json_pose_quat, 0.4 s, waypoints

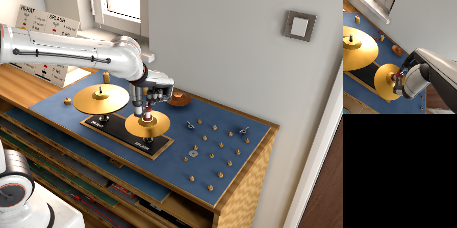R 504 -106 151, 3 -1 -100, 99 10 3, 11, tips 25 43 154, 25 88 156, 9 63 91, -14 60 82, -31 58 74. Base. Camera -180 -644 752, 68 45 -58, 56 -83 2
{"arm": {"position": [0.504, -0.106, 0.151], "rotation": [0.014, 0.672, 0.740, 0.008], "gripper": 0.011, "thumb": [0.025, 0.043, 0.154], "index": [0.025, 0.088, 0.156], "middle": [0.009, 0.063, 0.091], "ring": [-0.014, 0.060, 0.082], "little": [-0.031, 0.058, 0.074]}, "base": [0.000, 0.000, 0.000]}

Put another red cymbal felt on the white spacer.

{"arm": {"position": [0.504, -0.107, 0.153], "gripper": 0.013, "thumb": [0.025, 0.042, 0.154], "index": [0.025, 0.090, 0.156], "little": [-0.030, 0.057, 0.075]}}
